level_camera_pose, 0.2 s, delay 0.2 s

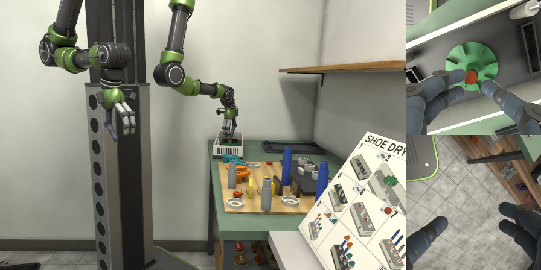R -249 179 858, 29 93 -23, 72 -37 -58, 60, tips 0 -39 145, 12 38 146, -12 38 146. L 150 305 1487, 0 100 0, 57 0 82, 18, tips 0 18 145, 12 -17 146, -12 -17 146. Base. Camera 396, 0 21 98, 100 -1 0
R438545464529593477572463442060t500500500i500500500m500500500 L538576622500600500557500582018t500500500i500500500m500500500 B500500500

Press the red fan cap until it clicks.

R438545465529593477572463442060 L537581622500600500557500582017t500499500i500501500m500501500
